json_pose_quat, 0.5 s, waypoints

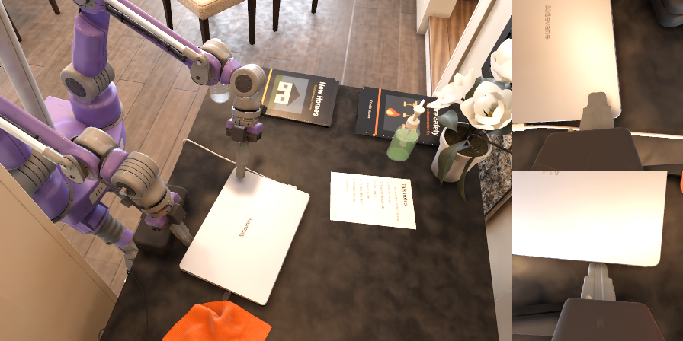R 391 -248 16, 33 -6 -94, -17 -99 0, 0. L 469 -45 39, 2 -49 -87, -98 17 -12, 0. Camera 637 -611 875, -13 57 -81, 97 22 0
{"right": {"position": [0.391, -0.248, 0.016], "rotation": [0.016, 0.981, -0.085, 0.171], "gripper": 0.000}, "left": {"position": [0.469, -0.045, 0.039], "rotation": [0.154, 0.613, -0.748, 0.204], "gripper": 0.000}}

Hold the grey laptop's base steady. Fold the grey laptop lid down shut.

{"right": {"position": [0.392, -0.248, 0.022], "rotation": [0.016, 0.981, -0.085, 0.175]}, "left": {"position": [0.470, -0.045, 0.039], "rotation": [0.154, 0.613, -0.748, 0.203]}}
